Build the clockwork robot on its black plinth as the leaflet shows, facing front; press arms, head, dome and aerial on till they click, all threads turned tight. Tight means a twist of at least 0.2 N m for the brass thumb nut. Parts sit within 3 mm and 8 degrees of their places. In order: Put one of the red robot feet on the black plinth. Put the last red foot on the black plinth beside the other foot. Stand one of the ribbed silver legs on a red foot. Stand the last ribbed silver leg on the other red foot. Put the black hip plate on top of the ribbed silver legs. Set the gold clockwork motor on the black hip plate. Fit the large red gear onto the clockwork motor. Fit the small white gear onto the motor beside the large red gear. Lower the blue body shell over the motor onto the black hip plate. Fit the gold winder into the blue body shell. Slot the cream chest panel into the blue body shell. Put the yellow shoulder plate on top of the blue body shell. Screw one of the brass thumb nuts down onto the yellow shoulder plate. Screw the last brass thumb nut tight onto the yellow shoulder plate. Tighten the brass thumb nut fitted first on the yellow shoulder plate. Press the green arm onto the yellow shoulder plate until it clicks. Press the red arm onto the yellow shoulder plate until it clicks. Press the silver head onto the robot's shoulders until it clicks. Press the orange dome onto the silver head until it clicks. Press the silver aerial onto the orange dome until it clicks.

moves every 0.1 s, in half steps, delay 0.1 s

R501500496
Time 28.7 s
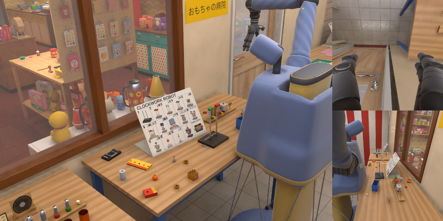C525 R660654873500600500426500432152t500408677i515590678m485590678e716564775

B499502500
B496508501
B492516503
B488523504
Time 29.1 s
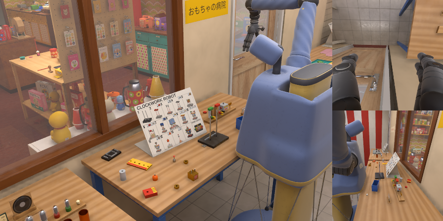C525 R658655871500600500427500432152t500408677i515590678m485590678e715564774

B485530505
B481537506
R498500498 B478543507
B476549509
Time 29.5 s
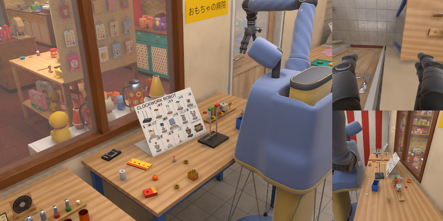C525 R649654855500600500428500431152t500408677i515590678m485590678e708564761

B473553509
B471557509
B470559510
B469561511
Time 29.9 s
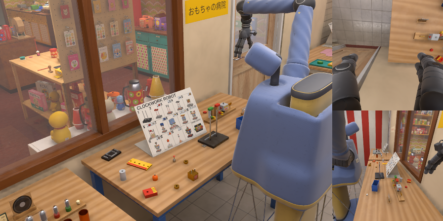C525 R633654830500600500430500429152t500408677i515590678m485590678e695564738

B469561511
B469560510
B470559510
B471556509
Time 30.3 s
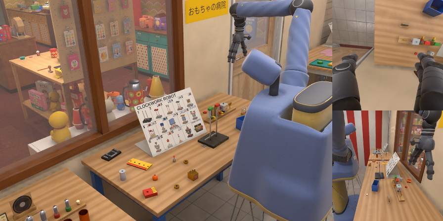C525 R615654797500600500432500426152t500408677i515590678m485590678e679564705

B473553509
B476549508
B478543507
B481536506
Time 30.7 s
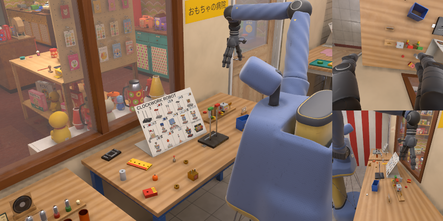C525 R602654773500600500434501425152t500408677i515590678m485590678e669564683

B485530505
B489523504
B492515503
B496508501
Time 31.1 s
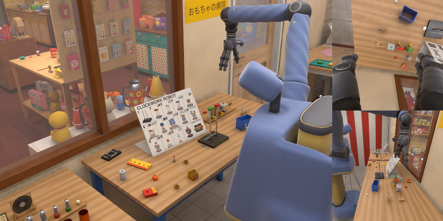C525 R596654762500600500435501424152t500408677i515590678m485590678e664564672

hold
hold
hold
hold
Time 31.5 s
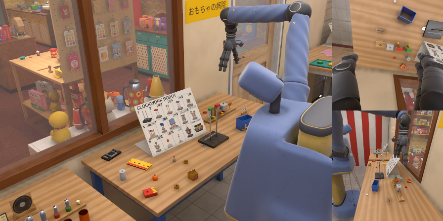C525 R596654762500600500435500424152t500408677i515590678m485590678e664564671

hold
R501496496
R500488498e500490502
R500480498e499480504
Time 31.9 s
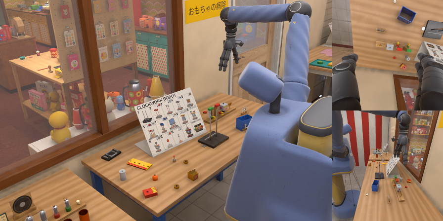C525 R596654762500600500435500424152t500408677i515590678m485590678e664564671

R501474496e499474504
R501468496e500470502
R499460496e498464502
R499454496e496460501
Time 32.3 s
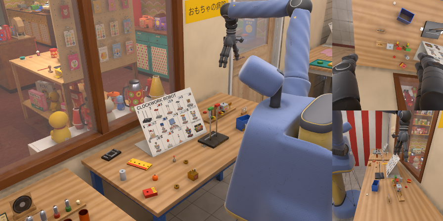C525 R596646762500600500435500424152t500408677i515590678m485590678e664555671

R501450496e494456499
R501452496e496458499
R501458496e498462502
R500462498e497464503
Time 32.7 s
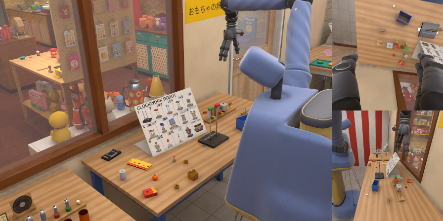C525 R596636761500600500435500424152t500408677i515590678m485590678e663548671

R500460498e497462503
R499460496e500462502
R499462496e500462502
R501460496e500462502
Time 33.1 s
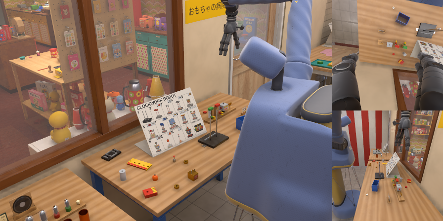C525 R596628762500600500435500424152t500408677i515590678m485590678e663539671

R501460496e500462502
R501462496e501462504
R501460496e499460504
R501456496e498460502
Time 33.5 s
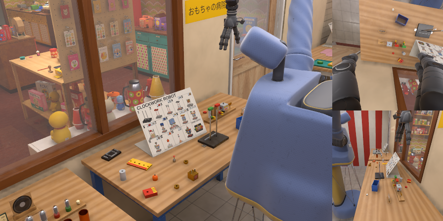C525 R597618762500600500435500424152t500408677i515590678m485590678e663528671

R499456496e498462502
R499460496e500462502
R501458496e498460502
R501460496e498462502
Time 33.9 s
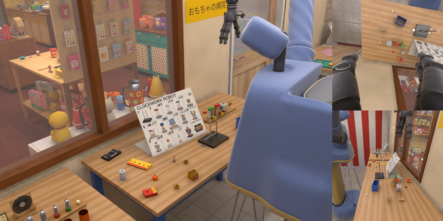C525 R596608762500600500435500424152t500408677i515590678m485590678e663519671

R501462496e500464502
R501462496e499464504
R501462496e499462504
R499460496e500460502
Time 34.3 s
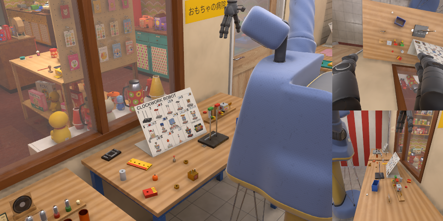C525 R597600762500600500435500424152t500408677i515590678m485590678e663510671

R499458496e498460502
R501460496e500462502
R501460496e499462504
R501460496e499462504
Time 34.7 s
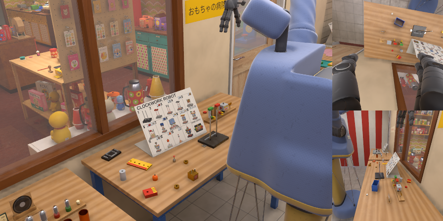C525 R596591762500600500435500424152t500408677i515590678m485590678e663501671

R501458496e498462502
R501458496e498462502
R499460496e500462502
R499462496e499462504
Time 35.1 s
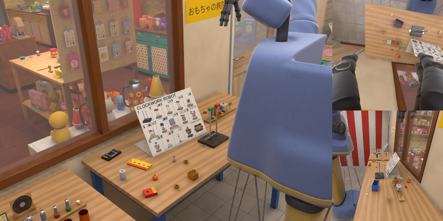C525 R596582762500600500435500424152t500408677i515590678m485590678e663492671

R501460496e499462504
R501458496e500462502
R501460494e500462502
R501464494e499462504
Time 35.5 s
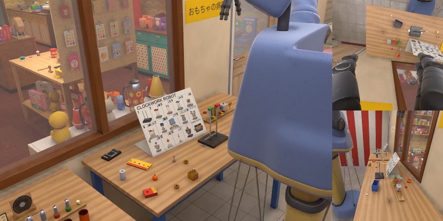C525 R597573762500600500435500424152t500408677i515590678m485590678e663483671

R501470496e503466507
R501476496e503474507
R501484496e501484504
R499492496
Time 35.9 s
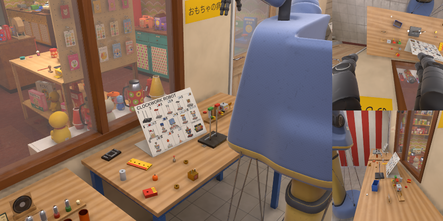C525 R597568762500600500435500424152t500408677i515590678m485590678e664477672

R499496496
hold
hold
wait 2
R503500497
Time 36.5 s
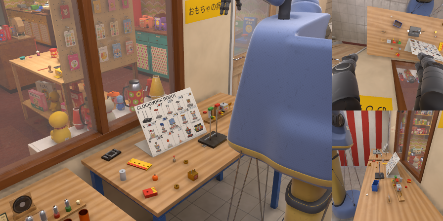C525 R596567762500600500435500424152t500408677i515590678m485590678e664477671

R505500497
R507502497
R509504496500502502500
R511506496
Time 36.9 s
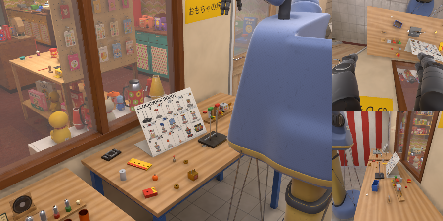C525 R598568762500600500435500424152t500408677i515590678m485590678e666478672

R513508499500502502500
R515510499500502502500
R517512498500502502500
R519512498497502503500e516506503
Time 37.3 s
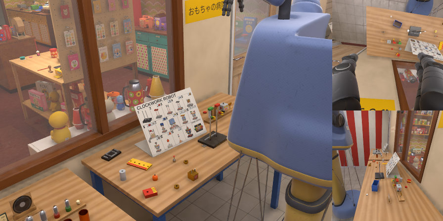C525 R601570762498600499434498425152t500408677i515590678m485590678e670480672

R523514499497502503500
R523516499499502504500
R525520499499504504500
R527522500497504503500
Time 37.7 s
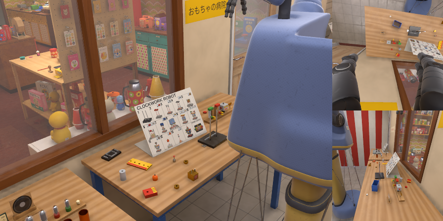C525 R606574763495600498432495427152t500408677i515590678m485590678e675482673

R527524498497504503500e524516503
R527526498497504505500e528516502
R528528496497502505500
R529532496497502505500
